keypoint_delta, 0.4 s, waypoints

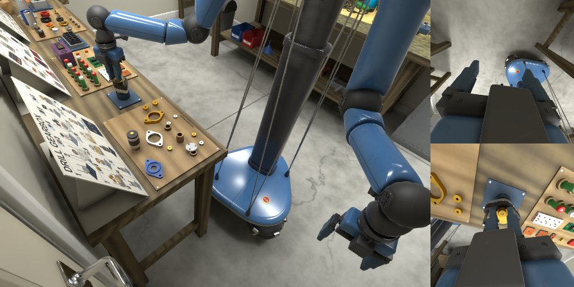R -358 565 826, 0 100 0, -95 0 31, 22. L 345 560 183, 0 100 0, -79 0 61, 94. Base. Camera 1484, 6 75 66, 100 -7 0

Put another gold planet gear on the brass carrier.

R520454479499500494501500502 L500500500 B500500500
